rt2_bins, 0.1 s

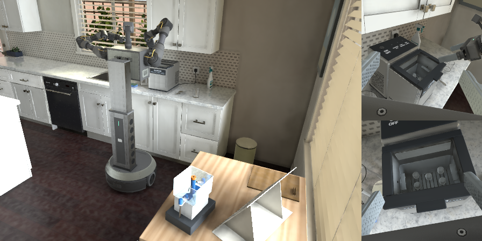R 503 -68 484, 71 0 -70, 0 -100 0, 110. L 465 238 616, 51 -84 -21, -86 -52 0, 110. Base. Camera -2017 -1348 1016, 85 33 -42, 38 -93 4

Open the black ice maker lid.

0 127 128 115 128 125 128 56 128 128 128 128 128 128 1 128 128 128
